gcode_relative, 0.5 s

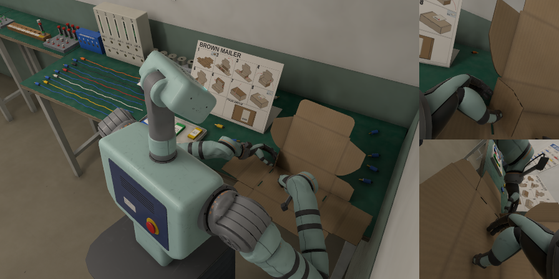R 433 -141 16, 30 -8 -95, 34 94 2, 54, tips 12 7 104, 17 73 105, 3 73 105. L 504 -19 35, 23 -85 -48, -93 -34 15, 34, tips 12 -16 104, 18 -63 105, 4 -63 105. Base. Camera -279 -512 1037, 49 53 -70, 70 -72 -5

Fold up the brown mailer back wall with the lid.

T1 G91 G1 X0.0 Y0.0 Z0.0 A0.0 B0.0 C0.0 S38.1
T1 M100 (thumb) -0.1 -2.5 0.8
T1 M100 (index) 1.0 1.6 0.9
T2 G91 G1 X11.6 Y-23.2 Z-1.5 A-1.7 B-0.9 C-0.4 S0.0
T2 M100 (thumb) 0.7 -21.6 -4.6
T2 M100 (index) -1.0 16.1 -3.0
T2 M100 (middle) 0.0 11.4 -1.2
